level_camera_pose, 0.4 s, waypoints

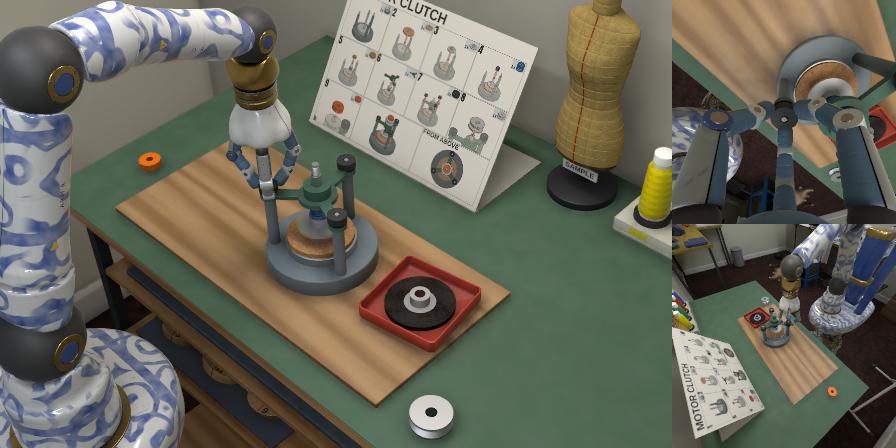R -151 917 1150, 0 100 0, 91 0 -43, 24, tips 0 -20 147, 18 9 146, -16 11 147. Base. Camera 1872, -4 66 75, 100 5 0
R462729537500600500591500457024t500500500i500500500m500500500 B500500500

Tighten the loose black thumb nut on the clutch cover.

R462729537500600500564500423009t500512496i485496493m511488493
